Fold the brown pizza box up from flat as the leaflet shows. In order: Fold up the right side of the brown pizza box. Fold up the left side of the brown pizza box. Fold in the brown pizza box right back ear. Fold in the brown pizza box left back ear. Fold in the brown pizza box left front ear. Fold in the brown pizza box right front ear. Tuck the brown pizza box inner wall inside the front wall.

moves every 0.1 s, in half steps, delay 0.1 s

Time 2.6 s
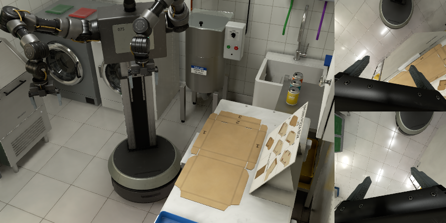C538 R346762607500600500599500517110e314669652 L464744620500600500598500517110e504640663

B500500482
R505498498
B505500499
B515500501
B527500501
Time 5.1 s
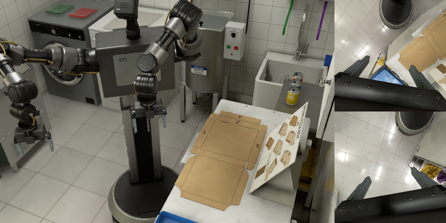C538 R358762525500600500598500518110e325669571 L476744539500600500598500518110e515640581

L505502498 B500500553
R504498502 B501500560
B500500567
B500500572
R503500499 B500500578
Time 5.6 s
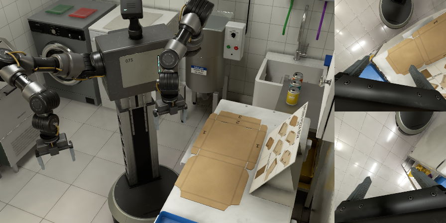C538 R384762509500600500593500536110e342668547 L497745544500600500593500536110e528640593

B500500581
B500500584
B500500586
L501498503 B500500587
B500500585
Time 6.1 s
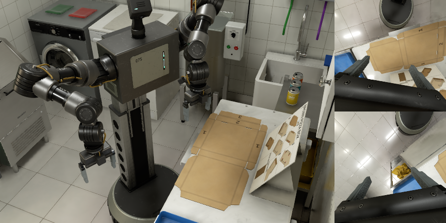C538 R433762493500600500577500564110e377668519 L529745563500600500577500564110e541640617

B500500584
B500500582
B500500578
B500500572
B500500565
